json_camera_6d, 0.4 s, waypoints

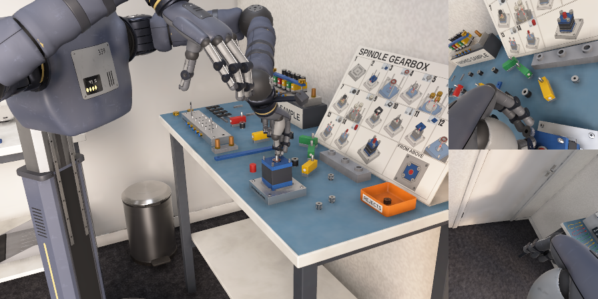R -15 -100 748, 5 92 38, 87 14 -47, 96, tips 15 -12 123, 21 106 124, 4 106 125, -13 107 122, -28 104 102. L 144 -2 1208, 5 92 39, -46 36 -81, 12, tips 15 -33 124, 24 -60 126, 7 -60 126, -10 -40 66, -21 -39 59. Base. Camera 575, -5 -92 -38
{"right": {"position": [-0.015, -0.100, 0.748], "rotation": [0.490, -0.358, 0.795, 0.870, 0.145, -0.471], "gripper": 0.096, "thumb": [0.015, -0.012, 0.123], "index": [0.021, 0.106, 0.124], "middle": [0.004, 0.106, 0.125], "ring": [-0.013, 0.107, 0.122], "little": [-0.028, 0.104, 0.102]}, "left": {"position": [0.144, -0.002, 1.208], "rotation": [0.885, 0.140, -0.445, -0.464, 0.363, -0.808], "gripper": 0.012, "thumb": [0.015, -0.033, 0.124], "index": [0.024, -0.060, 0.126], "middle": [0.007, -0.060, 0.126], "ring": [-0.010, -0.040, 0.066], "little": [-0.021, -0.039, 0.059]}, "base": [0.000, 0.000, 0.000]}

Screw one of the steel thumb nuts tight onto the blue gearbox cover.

{"right": {"position": [-0.015, -0.100, 0.748], "rotation": [0.490, -0.358, 0.795, 0.870, 0.145, -0.471], "gripper": 0.096, "thumb": [0.015, -0.012, 0.123], "index": [0.021, 0.106, 0.124], "middle": [0.004, 0.106, 0.125], "ring": [-0.013, 0.107, 0.122], "little": [-0.028, 0.104, 0.102]}, "left": {"position": [0.144, -0.001, 1.209], "rotation": [0.631, 0.271, -0.727, -0.774, 0.277, -0.569], "gripper": 0.000, "thumb": [0.016, -0.042, 0.122], "index": [0.023, -0.054, 0.124], "middle": [0.006, -0.055, 0.124], "ring": [-0.010, -0.040, 0.064], "little": [-0.021, -0.039, 0.057]}, "base": [0.000, 0.000, 0.000]}
